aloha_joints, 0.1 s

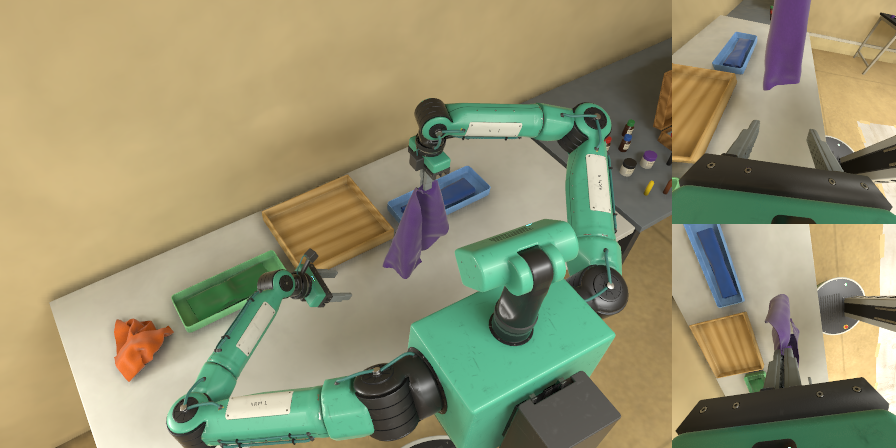R joints 111 35 -86 104 -70 101 -18, 521 -126 452, 0 -2 -100, -100 0 0, 3. L joints 55 59 -68 115 111 -49 -53, 503 130 211, 0 -82 -57, -100 -1 0, 70. Torso joints 754. Base. Camera -326 536 1566, 58 -28 -77, -46 -89 -2
[0.958, 1.025, -1.183, 2.002, 1.946, -0.852, -0.931, 0.63, 1.936, 0.609, -1.504, 1.824, -1.215, 1.770, -0.310, 0.03, 0.754, 0.000, 0.000, 0.000]

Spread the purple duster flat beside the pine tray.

[0.959, 1.025, -1.184, 2.002, 1.946, -0.852, -0.931, 0.63, 1.936, 0.610, -1.504, 1.824, -1.215, 1.770, -0.311, 0.05, 0.754, 0.000, 0.000, 0.000]
